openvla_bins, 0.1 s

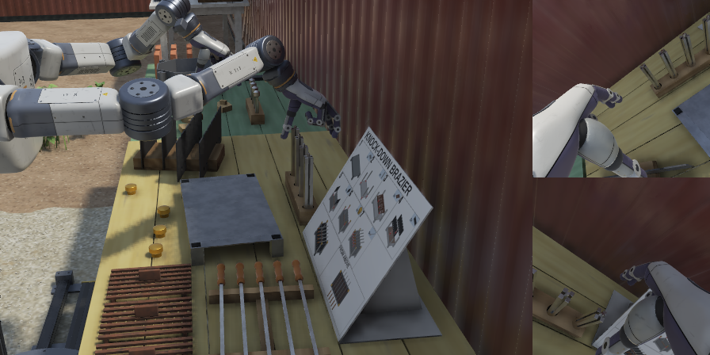R 102 -106 1509, 2 92 39, 99 -6 9, 96, tips 15 -12 123, 24 105 124, 6 106 125, -10 40 66, -22 39 60. L -133 -259 1727, 1 92 39, -99 6 -11, 96, tips 15 12 123, 24 -105 124, 6 -106 125, -10 -40 66, -21 -39 60. Base. Camera 732, -2 -92 -39

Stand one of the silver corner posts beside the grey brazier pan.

128 131 129 128 128 128 248 128 134 129 129 119 129 128 122 128 128 128 128 128 128 128 128 128 128 128 128 128 255 128 128 128 128 128 128 128 128 128 128 128 128 128 128 128 128 128 128
